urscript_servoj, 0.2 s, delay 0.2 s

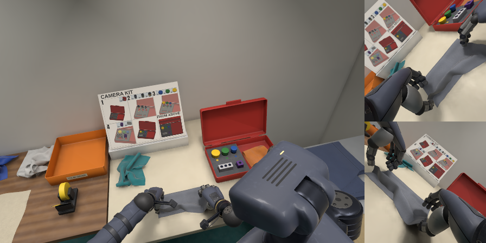R joints 71 19 -112 127 3 -103 110, 430 -6 34, 39 2 -92, 92 4 39, 39, tips 15 20 124, 21 74 126, 4 74 125, -12 74 121, -27 76 109. L joints 64 61 -80 122 50 -55 39, 486 185 47, 0 0 -100, -88 47 0, 41, tips 15 -19 124, 21 -75 125, 4 -75 125, -13 -75 122, -27 -77 109. Torso joints 647. Base. Camera -77 249 977, 72 -26 -64, -39 -92 -7
servoj([1.2416, 0.3244, -1.9526, 2.2147, 0.0477, -1.8034, 1.9259]) # right
rq_move(152) # right
set_thumb([0.015, 0.020, 0.124]) # right
set_index([0.021, 0.074, 0.126]) # right
set_middle([0.004, 0.074, 0.125]) # right
set_ring([-0.012, 0.074, 0.121]) # right
set_little([-0.027, 0.076, 0.109]) # right
servoj([1.1085, 1.0700, -1.3885, 2.1210, 0.8729, -0.9589, 0.6885]) # left
rq_move(146) # left
set_thumb([0.015, -0.019, 0.124]) # left
set_index([0.021, -0.075, 0.125]) # left
set_middle([0.004, -0.075, 0.125]) # left
set_ring([-0.013, -0.075, 0.122]) # left
set_little([-0.027, -0.077, 0.109]) # left
set_torso([0.647])
set_base([0.000, 0.000, 0.0000])

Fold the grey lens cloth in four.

servoj([1.3392, 0.3850, -1.8573, 2.2954, 0.2421, -1.6600, 1.7900]) # right
rq_move(126) # right
set_thumb([0.015, 0.015, 0.124]) # right
set_index([0.021, 0.078, 0.126]) # right
set_middle([0.004, 0.079, 0.125]) # right
set_ring([-0.012, 0.079, 0.121]) # right
set_little([-0.027, 0.081, 0.109]) # right
servoj([1.2431, 1.1030, -1.3695, 2.1004, 1.0427, -1.0108, 0.6172]) # left
rq_move(144) # left
set_thumb([0.015, -0.018, 0.124]) # left
set_index([0.020, -0.075, 0.125]) # left
set_middle([0.004, -0.076, 0.125]) # left
set_ring([-0.013, -0.076, 0.122]) # left
set_base([0.000, 0.000, 0.0002])
